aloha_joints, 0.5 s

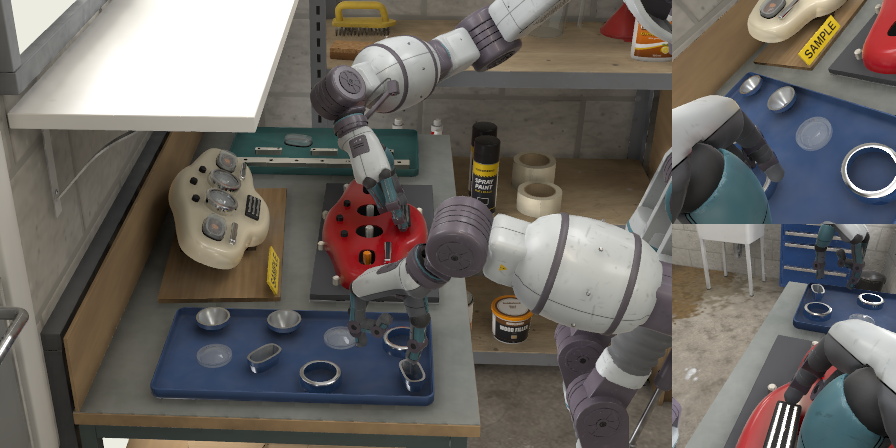R joints 45 37 -54 103 90 -78 -33, 436 -33 71, -47 1 -88, 1 100 1, 50, tips 19 9 153, 21 102 155, 9 56 79. L joints -7 36 13 122 50 -67 -17, 457 386 68, -1 0 -100, -90 43 1, 41, tips 22 -16 153, 21 -100 155, 8 -54 93. Torso joints 538. Base. Camera 451 1592 925, 6 -88 -48, -100 -6 -1
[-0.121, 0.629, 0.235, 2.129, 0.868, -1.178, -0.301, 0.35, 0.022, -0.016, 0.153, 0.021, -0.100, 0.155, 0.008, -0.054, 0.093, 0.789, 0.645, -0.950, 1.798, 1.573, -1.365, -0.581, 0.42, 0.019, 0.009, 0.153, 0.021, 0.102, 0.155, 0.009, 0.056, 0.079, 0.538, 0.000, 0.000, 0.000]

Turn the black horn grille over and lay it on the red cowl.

[-0.122, 0.629, 0.235, 2.129, 0.868, -1.177, -0.301, 0.35, 0.022, -0.015, 0.153, 0.021, -0.100, 0.155, 0.008, -0.054, 0.094, 0.813, 0.624, -0.944, 1.751, 1.586, -1.383, -0.601, 0.29, 0.021, 0.019, 0.153, 0.022, 0.092, 0.155, 0.009, 0.056, 0.079, 0.538, 0.000, 0.000, 0.000]
